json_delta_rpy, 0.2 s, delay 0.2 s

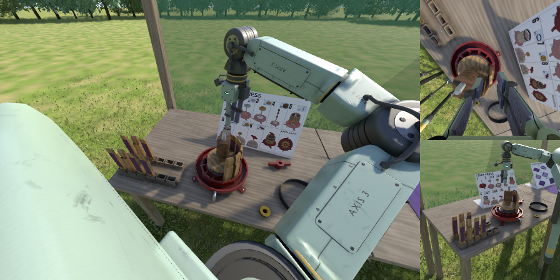R 620 264 1033, 0 -1 -100, 100 -10 0, 28. Base. Camera 220 51 1351, 56 45 -69, 62 -78 0

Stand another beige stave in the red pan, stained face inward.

{"arm": {"position": {"x": -22.4, "y": 33.8, "z": 20.0}, "rotation": {"roll": 0.0, "pitch": 0.1, "yaw": 3.2}}}
